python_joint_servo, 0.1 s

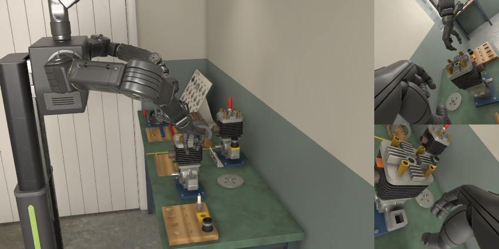R joints 100 49 -129 119 41 -31 61, 472 -135 223, 1 1 -100, 79 61 1, 32, tips 13 17 104, 20 62 105, 5 62 105, -8 34 56, -18 33 51. L joints 79 80 -94 114 130 -37 -61, 447 227 314, 12 -29 -95, -35 88 -31, 18, tips 14 -18 90, 14 -60 91, 5 -36 62, -8 -34 55, -18 -32 50. Torso joints 855. Base. Camera 230 -1392 776, 17 93 -34, 98 -18 -2
right.servo_j([1.739, 0.864, -2.256, 2.070, 0.719, -0.549, 1.057])
right.gripper.move(0.032)
right.move_thumb(0.013, 0.017, 0.104)
right.move_index(0.020, 0.062, 0.105)
right.move_middle(0.005, 0.062, 0.105)
right.move_ring(-0.008, 0.034, 0.056)
right.move_little(-0.018, 0.033, 0.051)
left.servo_j([1.387, 1.389, -1.638, 1.986, 2.261, -0.654, -1.070])
left.gripper.move(0.018)
left.move_thumb(0.014, -0.018, 0.090)
left.move_index(0.014, -0.060, 0.091)
left.move_middle(0.005, -0.036, 0.062)
left.move_ring(-0.008, -0.034, 0.055)
left.move_little(-0.018, -0.032, 0.050)
torso.move(0.855)
base.move(0.000, 0.000, 0.000)

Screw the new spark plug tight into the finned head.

right.servo_j([1.810, 0.858, -2.408, 1.961, 1.016, -0.289, 0.602])
right.move_middle(0.005, 0.062, 0.106)
left.servo_j([1.385, 1.388, -1.639, 1.984, 2.261, -0.653, -1.072])
left.move_middle(0.005, -0.037, 0.062)
left.move_little(-0.017, -0.033, 0.050)
